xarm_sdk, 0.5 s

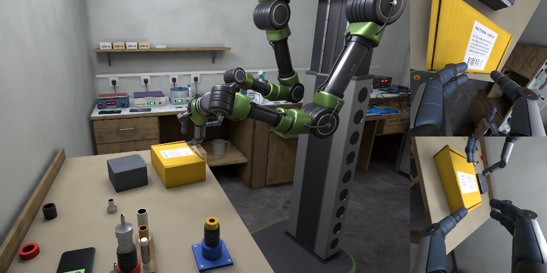R 434 -183 177, 91 16 -37, 40 -20 90, 40, tips 0 -29 145, 12 27 146, -12 28 146. L 563 -81 152, 7 -50 -87, 12 -86 50, 40, tips 0 30 146, 12 -28 147, -12 -26 146. Base. Camera 980 751 485, -47 -81 -34, -86 50 0
right.set_servo_cartesian([434.2, -183.3, 177.0, 112.5, -14.1, 94.1])
right.set_gripper_position(267)
right.move_thumb(0.0, -29.0, 145.5)
right.move_index(11.5, 27.5, 146.5)
right.move_middle(-11.5, 28.0, 146.3)
left.set_servo_cartesian([563.4, -81.3, 152.5, 149.9, -0.2, 8.1])
left.set_gripper_position(271)
left.move_thumb(0.0, 30.2, 145.6)
left.move_index(11.5, -27.7, 146.6)
left.move_middle(-11.5, -26.5, 146.4)
base.move(0.0, 0.0, 0.0)

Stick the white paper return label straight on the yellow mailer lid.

right.set_servo_cartesian([433.2, -201.6, 182.0, 112.6, -14.1, 94.0])
right.set_gripper_position(268)
right.move_thumb(0.0, -29.1, 145.4)
right.move_index(11.5, 27.7, 146.4)
right.move_middle(-11.5, 27.7, 146.2)
left.set_servo_cartesian([569.7, -29.6, 186.3, 150.0, 0.0, 8.1])
left.set_gripper_position(272)
left.move_thumb(0.0, 29.3, 145.3)
left.move_index(11.5, -28.4, 146.9)
left.move_middle(-11.5, -28.0, 146.2)
base.move(0.0, 0.1, 0.0)
